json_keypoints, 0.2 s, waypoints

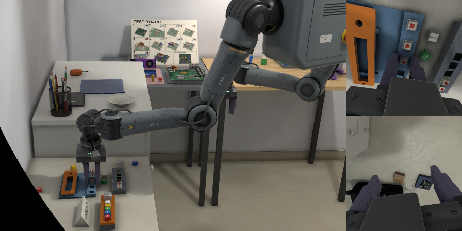R 463 -26 875, 0 0 -100, 0 -100 0, 94. L 273 662 827, 0 0 -100, -42 -91 0, 25. Base. Camera -1063 1198 1641, 78 -50 -37, -52 -85 4
{"right": {"points": [462.7, -26.3, 995.3, 462.7, 30.7, 875.3, 462.7, -83.3, 875.3]}, "left": {"points": [273.3, 662.3, 946.8, 263.9, 641.5, 826.9, 282.6, 682.4, 826.7]}, "base": [0.0, 0.0, 0.000]}

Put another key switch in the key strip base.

{"right": {"points": [462.6, -26.4, 995.2, 462.6, 30.7, 875.2, 462.6, -83.3, 875.1]}, "left": {"points": [272.8, 661.3, 946.8, 269.0, 652.7, 826.8, 277.3, 670.9, 826.9]}, "base": [0.0, -0.1, 0.000]}
